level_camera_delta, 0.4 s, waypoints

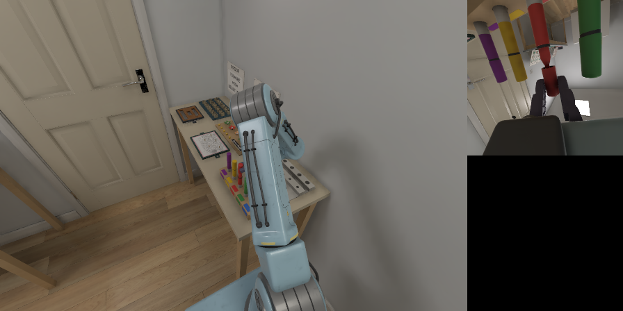R 33 535 544, -93 36 -12, 13 0 -99, 18. Camera 663, 0 66 75, 100 0 0

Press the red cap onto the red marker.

R499518501500500499492
